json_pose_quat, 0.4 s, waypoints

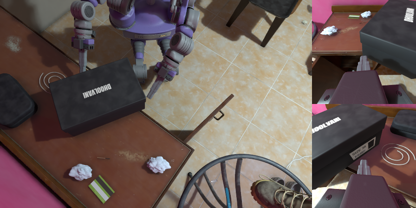R 397 -364 773, 70 -20 -68, -41 -90 -16, 0. L 541 -92 773, 55 -55 -62, -67 -74 7, 0. Camera 880 -154 1545, -36 10 -93, 14 99 5
{"right": {"position": [0.397, -0.364, 0.773], "rotation": [0.010, 0.889, -0.226, 0.398], "gripper": 0.000}, "left": {"position": [0.541, -0.092, 0.773], "rotation": [0.184, 0.847, -0.309, 0.393], "gripper": 0.000}}

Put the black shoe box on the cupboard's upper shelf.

{"right": {"position": [0.374, -0.287, 0.767], "rotation": [0.077, 0.833, -0.389, 0.386], "gripper": 0.001}, "left": {"position": [0.590, -0.088, 0.771], "rotation": [0.292, 0.733, -0.433, 0.435]}}
